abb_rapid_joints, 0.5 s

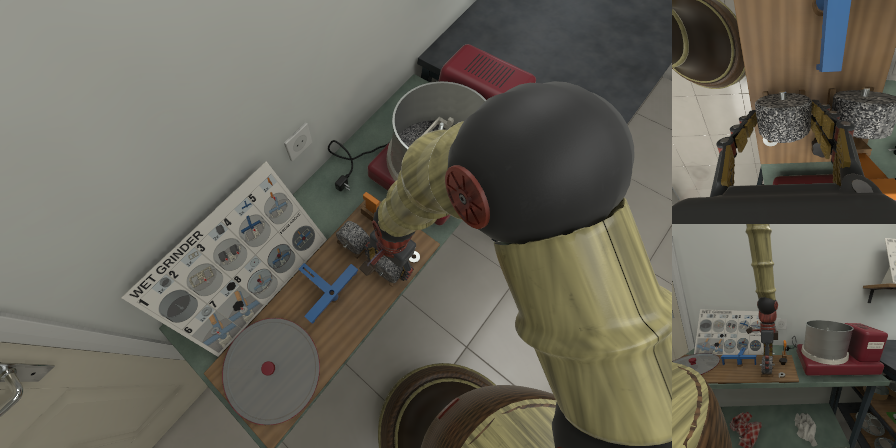R joints 15 42 8 114 0 15 66, 523 -127 64, 1 0 -100, 99 16 1, 83. Torso joints 267. Base. Camera 345 84 951, 36 -18 -91, -63 -77 -10
MoveAbsJ [14.5,42.4,8.4,113.8,0.1,14.7,66.2], vmax, fine, tool0;
g_MoveTo 82.9;
Set_torso [266.8];
Set_base [0.0,0.0,0.0];

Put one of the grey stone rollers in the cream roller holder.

MoveAbsJ [15.7,32.9,5.1,116.1,0.1,25.2,65.1], vmax, fine, tool0;
g_MoveTo 54.1;
Set_base [0.1,0.2,0.0];
